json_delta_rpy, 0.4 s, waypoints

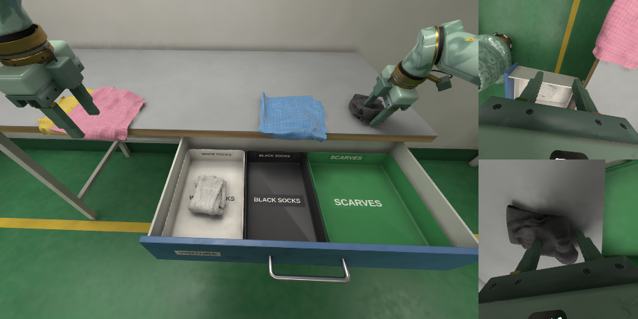R 754 -403 172, 29 2 -96, -96 3 -29, 65. L 560 300 286, 9 -1 -100, 100 -1 9, 55. Base. Head 0 48. Camera 252 0 515, 67 0 -74, 0 -100 0

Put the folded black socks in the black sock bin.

{"right": {"position": {"x": 0.2, "y": 0.0, "z": -6.0}}, "left": {"position": {"x": 0.0, "y": 0.0, "z": -0.1}}, "base": {"forward": 0.2, "left": 0.3, "turn_left": 0.0}}
